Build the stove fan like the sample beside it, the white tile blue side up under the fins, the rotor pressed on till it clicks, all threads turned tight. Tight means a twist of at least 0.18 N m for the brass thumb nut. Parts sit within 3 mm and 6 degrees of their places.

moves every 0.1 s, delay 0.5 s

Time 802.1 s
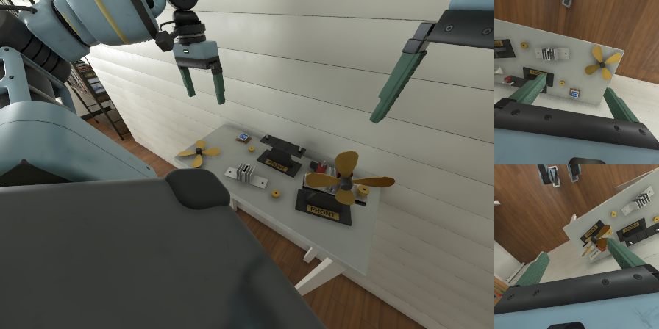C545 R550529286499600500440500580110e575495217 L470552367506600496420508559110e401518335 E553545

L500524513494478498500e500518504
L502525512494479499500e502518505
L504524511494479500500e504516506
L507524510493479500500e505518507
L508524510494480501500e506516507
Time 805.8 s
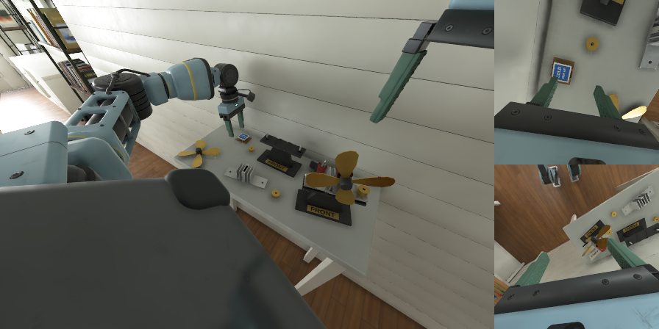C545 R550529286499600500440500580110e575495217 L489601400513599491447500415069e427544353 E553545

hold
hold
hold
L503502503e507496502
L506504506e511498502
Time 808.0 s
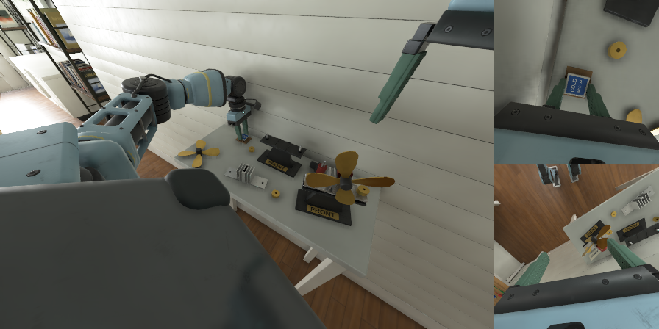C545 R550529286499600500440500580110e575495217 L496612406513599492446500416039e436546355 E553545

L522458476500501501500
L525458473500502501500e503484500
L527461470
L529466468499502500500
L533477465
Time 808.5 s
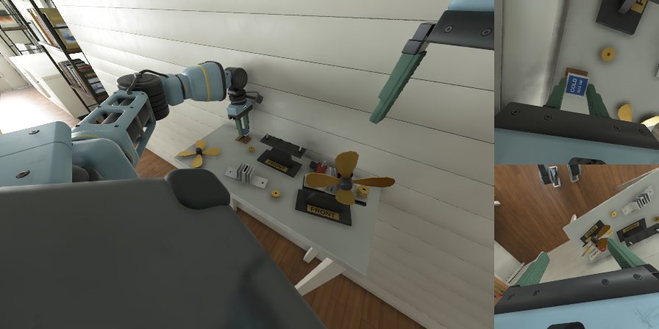C545 R550529286499600500440500580110e575495217 L498603404513599491446500416039e435544355 E553545

L536490462
L536502462500502500500e516498502
L533512465e518499502
L527515470e515501501
L521513477
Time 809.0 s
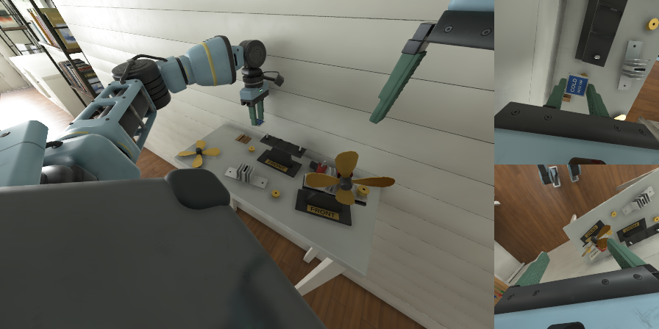C545 R550529286499600500440500580110e575495217 L512583388513599491443500418039e437537355 E553545

L513508486499501499500
L506503494
hold
hold
hold
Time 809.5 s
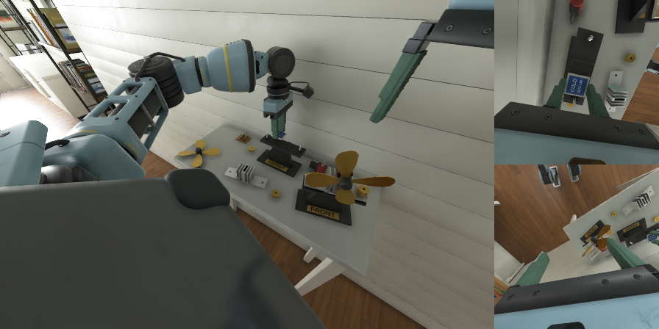C545 R550529286499600500440500580110e575495217 L529586370512599491442500419039e446536355 E553545

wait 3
L500506499
L500512499501499500500
L500512499
L500507500500500500500
L500504500
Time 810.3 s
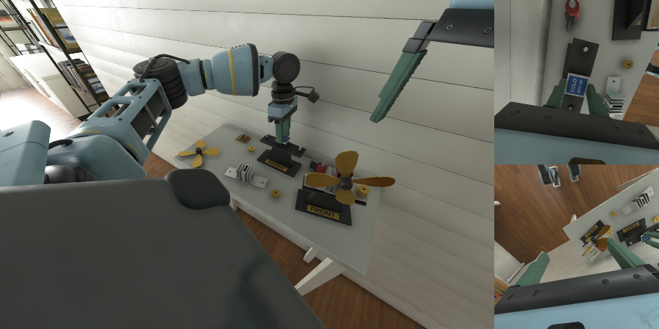C545 R550529286499600500440500580110e575495217 L531587367513599490441500419039e448537355 E553545

L500503500
L500502500
hold
hold
L500501499500500500531
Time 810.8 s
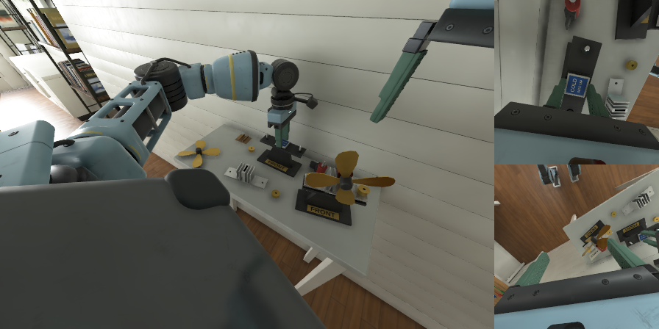C545 R550529286499600500440500580110e575495217 L531591367513599491442500419039e448538356 E553545

hold
L500501500
hold
hold
hold
L498496500501505500500
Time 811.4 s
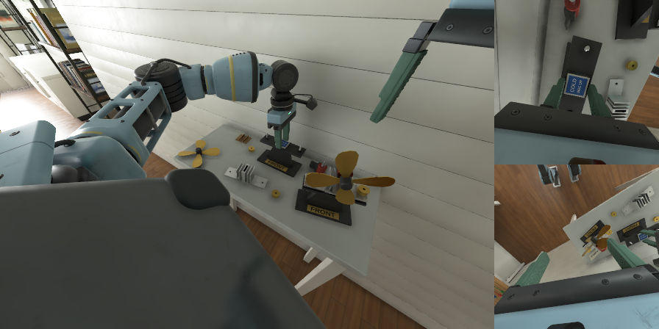C545 R550529286499600500440500580110e575495217 L531592367513599491442500419051e448539356 E553545

L495490499503514501500
L489488495505524501500
L482492490506533500500e484495499
L477497487506538501500
L476501487506540502500
L476504486505541502500
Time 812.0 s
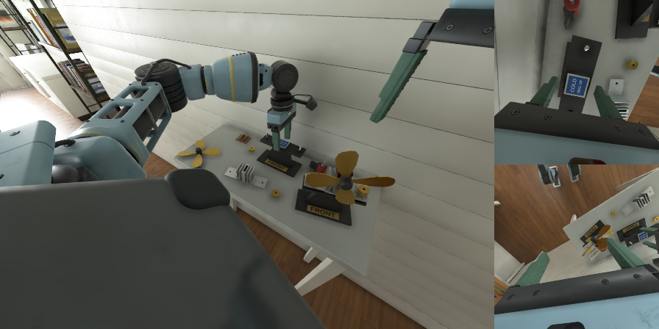C545 R550529286499600500440500580110e575495217 L531592367513599491441500419070e448539356 E553545

L476506486505540502500
L476509486505540503500
L475511485504540503500e482501497
L474515484502531503500
L471518482501515502500
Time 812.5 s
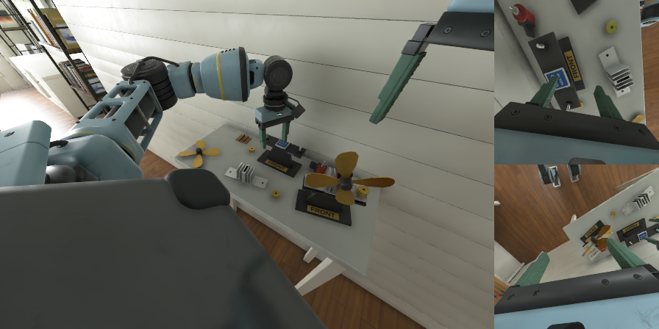C545 R550529286499600500440500580110e575495217 L521589362507600496405505469070e441538355 E553545

L473519483500504501500
L478516486
L487511491
L495505496
L499501500500500500500
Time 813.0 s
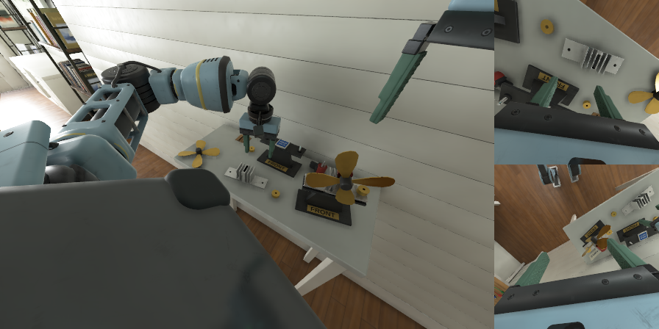C545 R550529286499600500440500580110e575495217 L508594354501600500407501538070e430539353 E553545

hold
hold
hold
hold
hold
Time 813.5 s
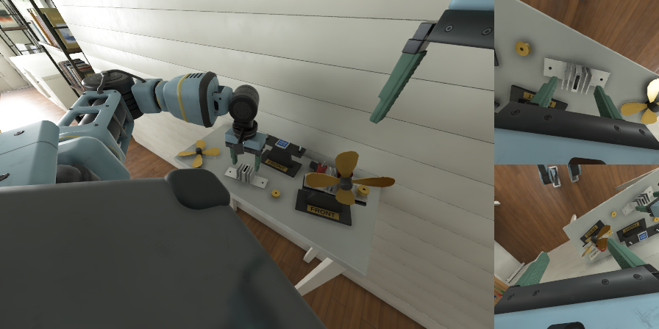C545 R550529286499600500440500580110e575495217 L498601348500600500409500541070e421542351 E553545

L500507499
L500515498
L500519498
L500518499
L500514500
L500509500
L501505500
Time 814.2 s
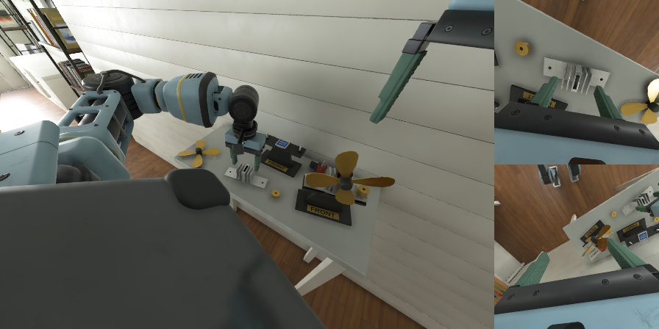C545 R550529286499600500440500580110e575495217 L498602348500600500409500541070e421542351 E553545

hold
L500500500
hold
L500500500500500500472
L500500500
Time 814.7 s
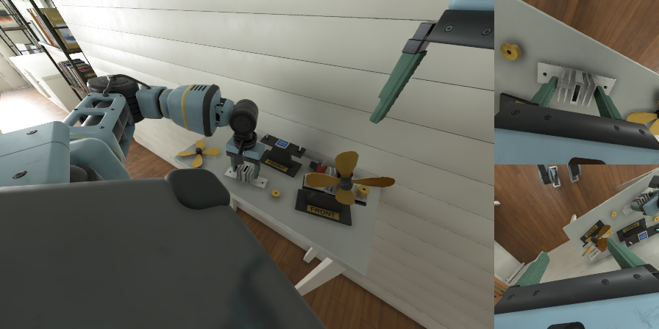C545 R550529286499600500440500580110e575495217 L498610347500600500409500541070e421544351 E553545

hold
hold
L500498500
L500488501500501500500
L503475502500502500500
L512464507500503500500
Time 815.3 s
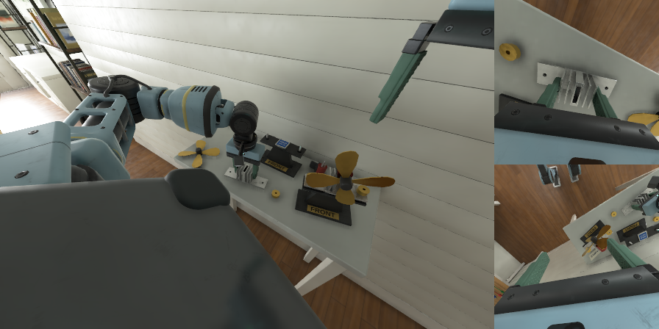C545 R550529286499600500440500580110e575495217 L498611347500600500409500541054e421545351 E553545

L521458512499505500500e521486507
L527458515499506500500
L530460517500506500500
L533466519501506500500
L537472522501506500500
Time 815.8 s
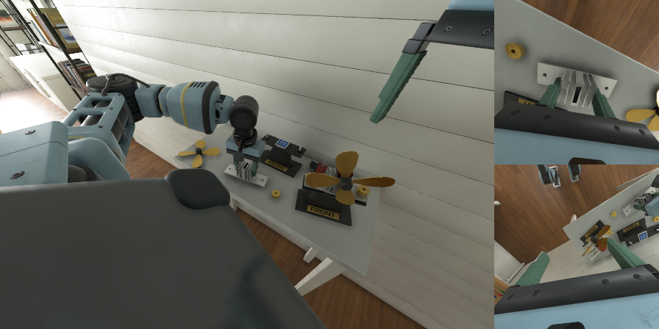C545 R550529286499600500440500580110e575495217 L499606348500600500410500543054e421544351 E553545

L538481523500505500500
L537488522500505500500e539491501
L530495518e531491499
L523497513501502500500e525496499
L512499507e513499499
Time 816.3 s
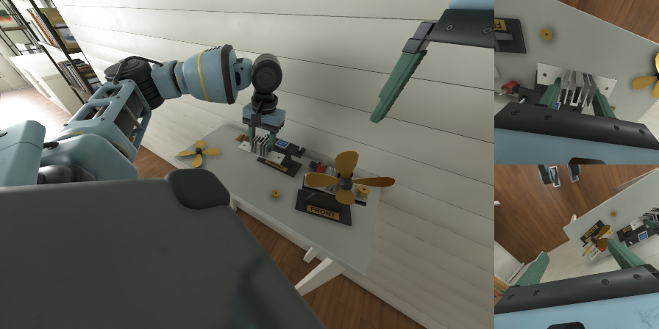C545 R550529286499600500440500580110e575495217 L513585356500600500414500552054e436537354 E553545

hold
hold
L499500500
hold
hold
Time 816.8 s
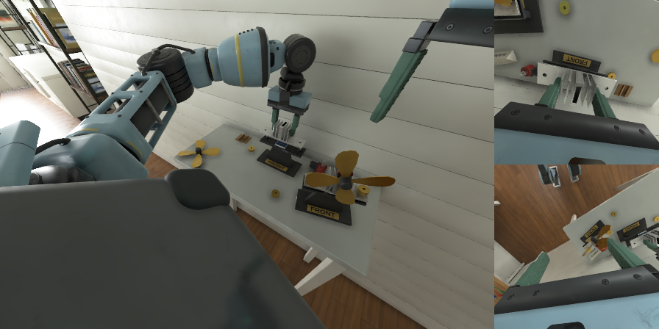C545 R550529286499600500440500580110e575495217 L530579366499600499419500558054e454533355 E553545

hold
L499504501
L500508501500500499500
L500511501
L500511500
L500510500
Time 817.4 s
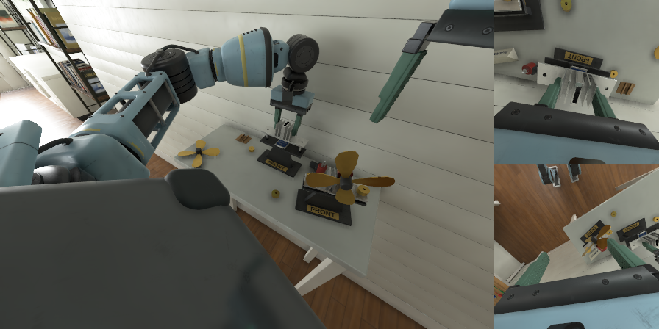C545 R550529286499600500440500580110e575495217 L531579367499600500419499558054e456532355 E553545

L500508500
L500506500
L500504500
hold
hold
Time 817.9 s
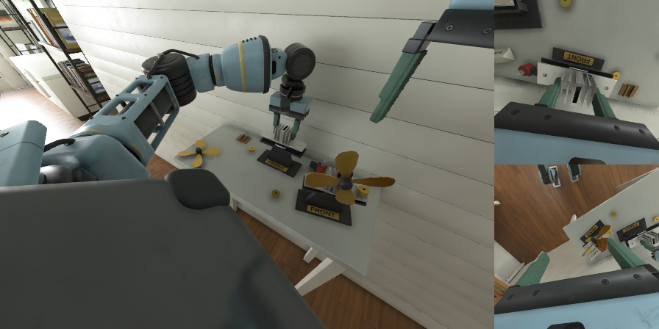C545 R550529286499600500440500580110e575495217 L531584367500600500419500558054e455534355 E553545

hold
L500501500500500500516
hold
hold
hold
L500493500
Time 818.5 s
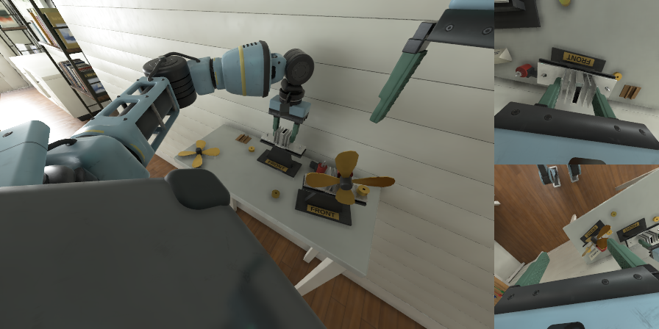C545 R550529286499600500440500580110e575495217 L531586367500600500419500558054e455536355 E553545

L500481500
L496472493
L489470482
L484484472500508500500e484494500
L485509464500522500500e481501500
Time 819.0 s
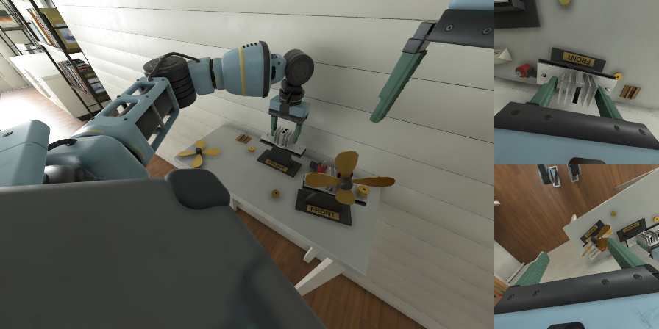C545 R550529286499600500440500580110e575495217 L531586367500600500419500558070e455536355 E553545

L489529462500535500500
L493538464500542501500
L497538466500545500500
L498540466500546500500e501512501
L498539468500544500500
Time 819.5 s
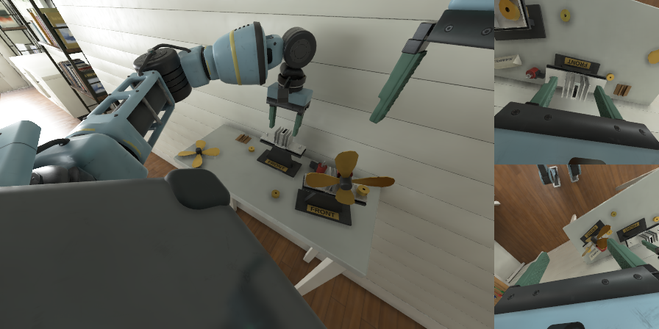C545 R550529286499600500440500580110e575495217 L527576361500600500421500562070e451533355 E553545

L498536470500541500500
L498531474500535500500
L498524480500526500500
L499516487500516500500
L500507494
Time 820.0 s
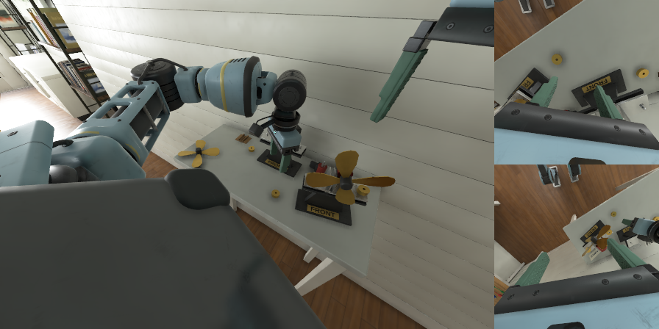C545 R550529286499600500440500580110e575495217 L523594341500600500485500599070e447538356 E553545

hold
hold
hold
hold
hold
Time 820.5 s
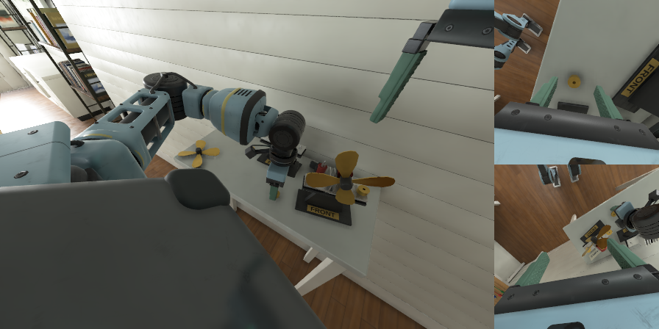C545 R550529286499600500440500580110e575495217 L522608329500600500541500591070e450545356 E553545

hold
L500508499500501501472
L500515498
L500515499499501500500
L500510500
L500505500
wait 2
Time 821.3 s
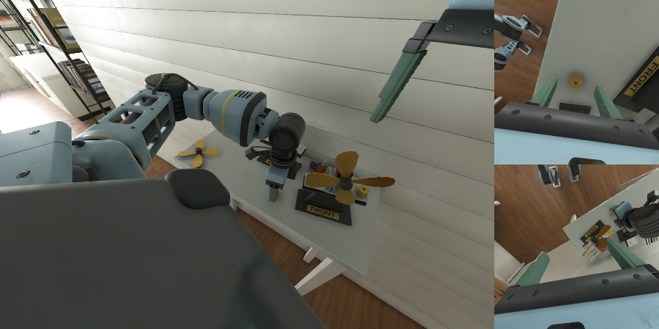C545 R550529286499600500440500580110e575495217 L522609329500600500542500591070e450545356 E553545

hold
L500500500500500500472
hold
hold
hold
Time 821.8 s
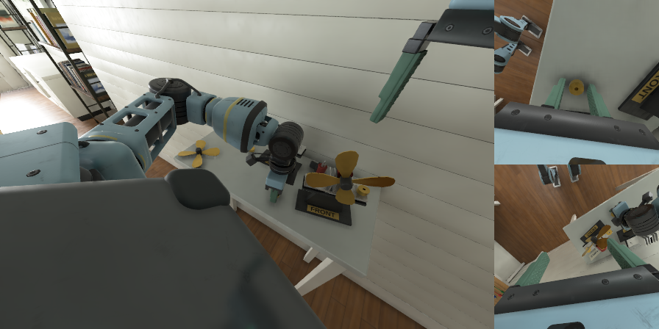C545 R550529286499600500440500580110e575495217 L522615328500600499543501590042e451547356 E553545

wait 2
L500494500500502500500e501494500
L500482501500504500500
L505471508500510500500
L513466518500518500500
L519464526500523501500
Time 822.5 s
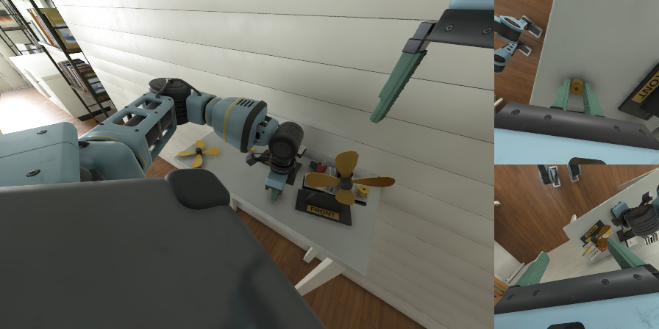C545 R550529286499600500440500580110e575495217 L522615328500600499543501590025e451547356 E553545

L522465530500525501500
L522466530500525500500e517484498
L522467531500523500500
L522469531501518499500
L522474530501509500500
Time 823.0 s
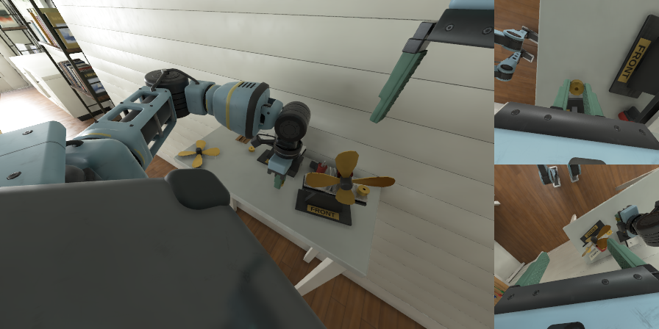C545 R550529286499600500440500580110e575495217 L526602333500600499560501580025e452543356 E553545

L520480527500503500500
L516488522
L511494515
hold
hold
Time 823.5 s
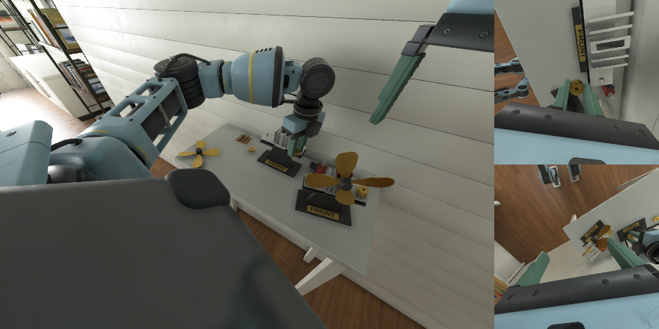C545 R550529286499600500440500580110e575495217 L538585350499600499586501552025e460536355 E553545

hold
hold
hold
hold
hold
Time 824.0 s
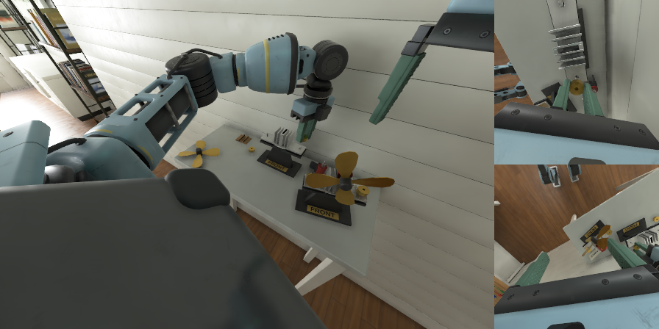C545 R550529286499600500440500580110e575495217 L544581358498600499586502551025e468534353 E553545

L500509500
L500518500
L500518500
L500511500e499501501
L500507500
L500506500
hold
L500501500500500500500
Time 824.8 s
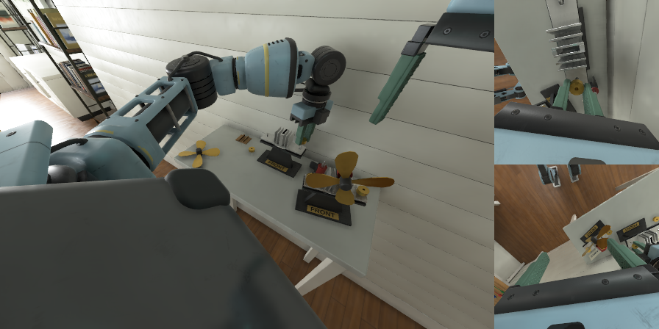C545 R550529286499600500440500580110e575495217 L544584358498600499586502551025e468536353 E553545

hold
hold
L500501500500514500500
L500501500500529500500
L500501499500535500500
